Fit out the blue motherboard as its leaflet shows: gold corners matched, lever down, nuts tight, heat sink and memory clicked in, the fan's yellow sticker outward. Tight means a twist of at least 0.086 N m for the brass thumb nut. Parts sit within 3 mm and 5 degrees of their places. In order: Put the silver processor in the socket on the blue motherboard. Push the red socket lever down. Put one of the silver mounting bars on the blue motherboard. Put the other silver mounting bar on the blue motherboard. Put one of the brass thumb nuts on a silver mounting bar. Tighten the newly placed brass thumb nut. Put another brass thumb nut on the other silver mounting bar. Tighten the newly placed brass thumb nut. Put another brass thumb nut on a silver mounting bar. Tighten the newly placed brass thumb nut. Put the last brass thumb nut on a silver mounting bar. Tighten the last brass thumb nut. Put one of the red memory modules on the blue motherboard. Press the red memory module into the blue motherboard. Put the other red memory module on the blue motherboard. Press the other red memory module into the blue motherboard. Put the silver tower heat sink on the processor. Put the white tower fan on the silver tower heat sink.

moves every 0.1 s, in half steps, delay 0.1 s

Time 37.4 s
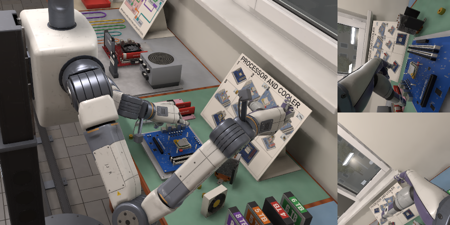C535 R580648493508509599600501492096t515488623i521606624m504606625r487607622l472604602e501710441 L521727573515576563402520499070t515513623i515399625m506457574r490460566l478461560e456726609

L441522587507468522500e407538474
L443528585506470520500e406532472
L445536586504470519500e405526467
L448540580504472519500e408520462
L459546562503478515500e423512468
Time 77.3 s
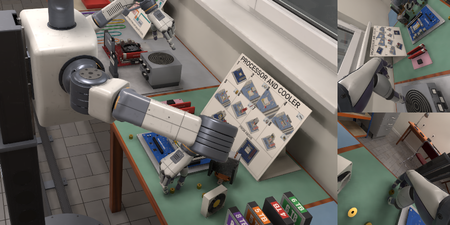C535 R528747507500600500416500445013t515527625i515567625m506544574r490540566l478539560e543655457 L515690659525594524431500573065t515507624i515399625m506456574r490460566l479461560e425693667

Rt500505500i500496500
Rt500505500i500496500
Rt500505500i500496500
Rt500506499i500496500
Rt500503499i500498500
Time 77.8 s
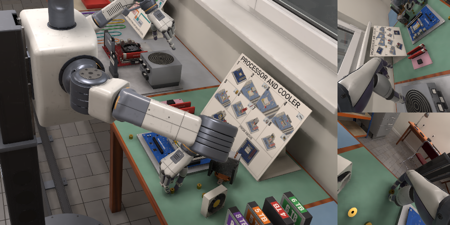C535 R528747507500600500416500445004t515534625i515562626m506544574r490540566l478539560e543655457 L515690659525594524431500573065t515507624i515399625m506456574r490460566l479461560e425693667

Rt501506498i501494498m500500498r500500499l501500499
Rt501507497i501493497m500500497r500500497l501500497
Rt501509498i501492498m500500497
Rm500500497r500500497l501500497
Rm500500497r500500497l501500497
